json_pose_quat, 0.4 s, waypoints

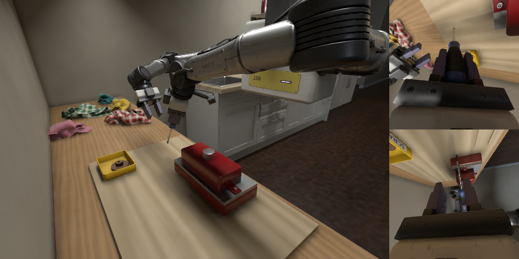R 451 -269 175, 2 66 -75, -100 3 0, 34. L 447 -115 206, -2 -51 -86, 60 68 -42, 29. Base. Camera 761 436 427, -53 -75 -40, -80 59 -3
{"right": {"position": [0.451, -0.269, 0.175], "rotation": [0.255, -0.649, 0.672, 0.248], "gripper": 0.034}, "left": {"position": [0.447, -0.115, 0.206], "rotation": [0.075, 0.310, 0.913, -0.253], "gripper": 0.029}, "base": [0.000, 0.000, 0.000]}

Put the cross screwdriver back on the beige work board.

{"left": {"position": [0.454, -0.143, 0.168], "rotation": [0.001, 0.032, 0.928, -0.372], "gripper": 0.000}}
